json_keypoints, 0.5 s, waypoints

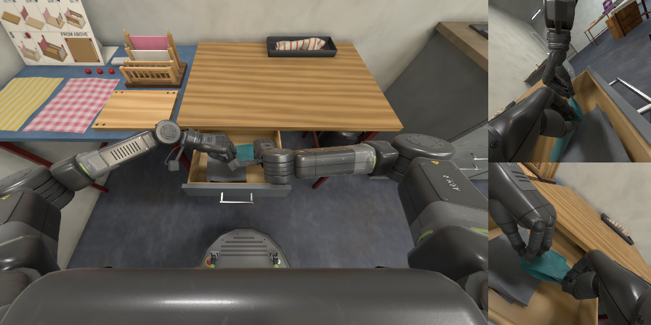R 419 -48 775, 10 4 -99, 99 7 11, 0, tips 14 36 126, 19 51 126, 3 51 126, -13 47 122, -27 49 110. L 416 53 775, 2 -36 -93, -3 93 -36, 1, tips 15 -36 126, 23 -52 126, 3 -51 127, -13 -47 122, -28 -49 109. Base. Head 0 54. Camera 119 1 1289, 49 0 -87, 0 -100 0
{"right": {"points": [406.0, -53.1, 894.5, 408.6, -48.5, 774.2, 428.5, -47.2, 776.4], "thumb": [13.6, 36.1, 125.9], "index": [18.8, 51.1, 125.7], "middle": [3.3, 50.9, 126.5], "ring": [-12.8, 47.4, 121.9], "little": [-27.3, 49.2, 109.6]}, "left": {"points": [413.4, 96.0, 887.3, 415.6, 63.1, 771.5, 416.2, 43.4, 779.0], "thumb": [14.9, -35.7, 125.7], "index": [22.7, -52.5, 126.2], "middle": [3.2, -51.0, 127.5], "ring": [-13.0, -47.0, 122.0], "little": [-28.0, -49.3, 109.3]}, "base": [0.0, 0.0, 0.000], "head": [0.000, 0.949]}

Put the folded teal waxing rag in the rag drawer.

{"right": {"points": [403.7, -53.1, 884.9, 402.2, -48.5, 764.5, 422.9, -47.1, 766.1], "thumb": [17.5, 60.0, 117.7], "index": [19.3, 37.7, 120.8], "middle": [4.3, 43.6, 123.3], "ring": [-12.5, 46.4, 121.1], "little": [-27.4, 49.5, 109.5]}, "left": {"points": [409.4, 95.9, 881.3, 411.6, 62.6, 765.7, 412.2, 43.9, 772.8], "thumb": [17.4, -59.5, 116.9], "index": [20.5, -41.5, 121.7], "middle": [4.7, -42.4, 123.1], "ring": [-12.9, -46.7, 121.8], "little": [-27.5, -50.1, 109.3]}, "base": [0.9, 0.0, 0.000]}
